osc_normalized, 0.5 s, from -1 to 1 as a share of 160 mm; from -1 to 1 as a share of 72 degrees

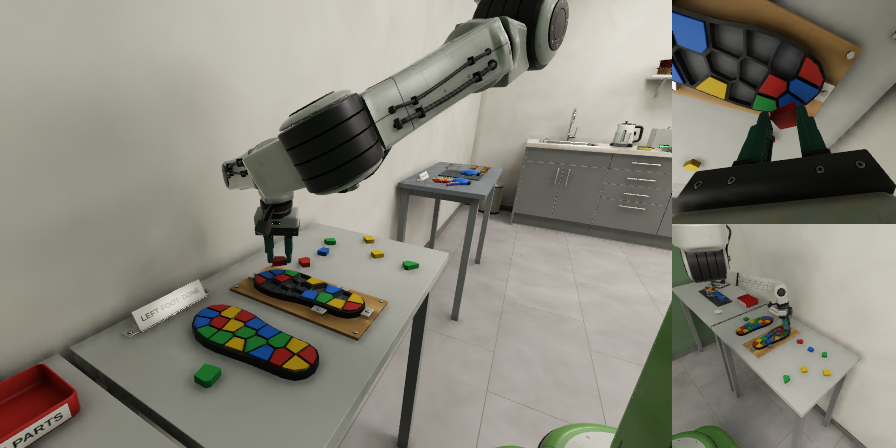R 753 15 70, 9 -19 -98, 91 41 0, 33. Base. Camera 361 640 414, 35 -88 -33, -92 -38 3

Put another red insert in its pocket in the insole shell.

[-0.227, 0.374, -0.091, -0.003, -0.002, -0.521, 0.99, 0.000, 0.000, 0.000]
